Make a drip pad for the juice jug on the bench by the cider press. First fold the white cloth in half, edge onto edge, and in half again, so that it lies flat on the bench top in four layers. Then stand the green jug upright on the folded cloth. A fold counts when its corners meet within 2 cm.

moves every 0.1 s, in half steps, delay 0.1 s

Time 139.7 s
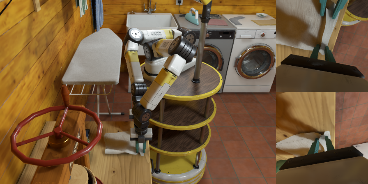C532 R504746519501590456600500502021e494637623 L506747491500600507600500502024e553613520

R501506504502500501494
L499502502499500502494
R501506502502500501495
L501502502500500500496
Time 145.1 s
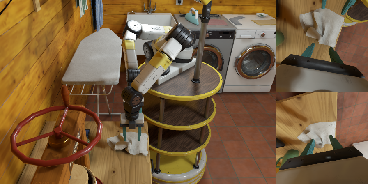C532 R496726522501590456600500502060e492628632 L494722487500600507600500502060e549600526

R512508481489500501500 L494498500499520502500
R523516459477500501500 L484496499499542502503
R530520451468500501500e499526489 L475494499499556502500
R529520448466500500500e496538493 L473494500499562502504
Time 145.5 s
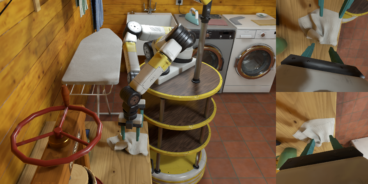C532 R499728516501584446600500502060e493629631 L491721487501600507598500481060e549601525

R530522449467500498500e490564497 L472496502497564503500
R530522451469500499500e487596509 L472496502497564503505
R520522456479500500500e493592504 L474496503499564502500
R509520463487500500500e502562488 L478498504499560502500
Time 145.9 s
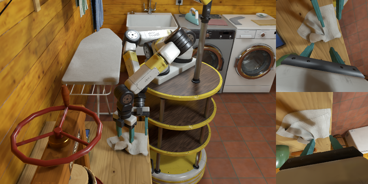C532 R505734506502570429600500502060e491642630 L485720487502600505578502437065e548604523

R506514479e508518481 L487498502499536502500
Re507488483
R501500498e507482485 L501498502499506502500
R504510487498500499500 L494502506498526501500
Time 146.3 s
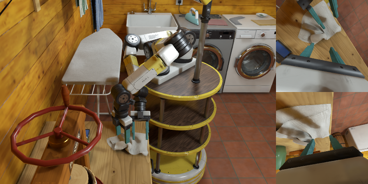C532 R505736501501568427600500502060e492648628 L482720487502600504561502421065e547607522

R506520473496500501500 L486504510498550501500
R506524475496502501500 L485508516499562502500
R505522485 L489512522499564502500
R502520492498500499500 L493516529497564503500
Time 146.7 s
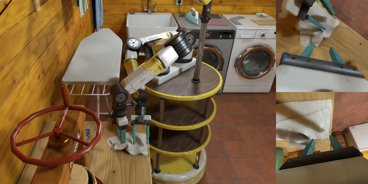C532 R506740497501566425600500502060e493653624 L480722490502600503528502404065e548609521

R501518496 L498518535497562503500
R502518501 L501518532499556502500
R501516502e501526502 L500512521499538502500
R499510502
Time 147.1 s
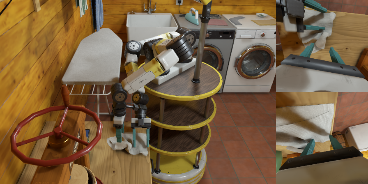C532 R506745496502566425600500502060e494659624 L479726497500600500482500402065e550612520

hold
hold
L499524502
L494548505500500500497
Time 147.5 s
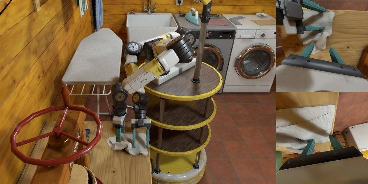C532 R506745496502565424600499502060e494660625 L479727497500600500481500402065e550612520

L494554505
L497548503
L499540504
L501534502
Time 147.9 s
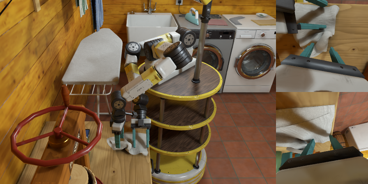C532 R506745496502565424600499502060e494660625 L477738497500600501481501402062e547619517

L502518501
L502506501
hold
hold
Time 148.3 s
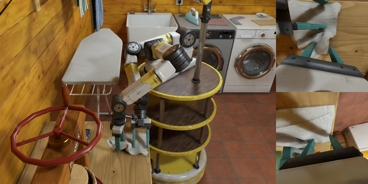C532 R506745496502565424600499502060e494660625 L477742498500600500481500402062e546622516

hold
hold
L502498501500500500497
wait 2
L502498501500500500497
L502498501500500500497
L500498500500500500497
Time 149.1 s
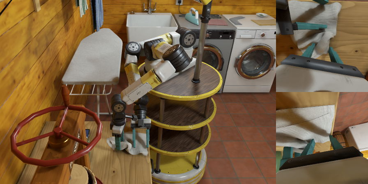C532 R506745496502565424600499502060e494660625 L478742498500600500481501402056e546622516

L500498500500500500497
L502500501500500500497
L502500501500500500497
L502498501500500500497
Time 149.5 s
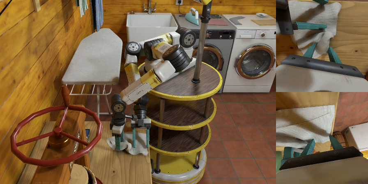C532 R506745496502565424600499502060e494660625 L478742498501600501481501402050e546622516

L501498502499500502497
L502498501499500502497
L502498501500500500497
L500500500500500500497
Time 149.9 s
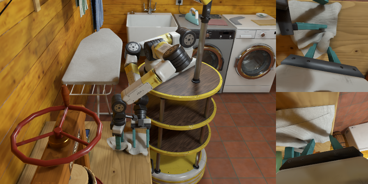C532 R506745496502565424600499502060e494660625 L478742497500600500481500402044e546622516

L500500500500500500497
L502498501500500500497
L501498502500500500497
L501498502500500500497
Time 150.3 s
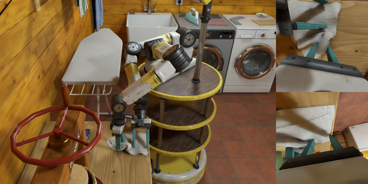C532 R506745496502565424600499502060e494660625 L477742497500600500481500402038e546622516

L502498501500500500497
L502498501500500500497
L502500501500500500497
L502500501500500500497
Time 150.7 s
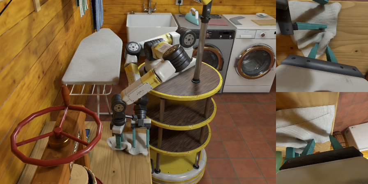C532 R506745496502565424600499502060e494660625 L477742498500600501481501402032e546622516

L502498501500500500497
L502498501500500500497
L500498500500500500497
L500500500500500500497
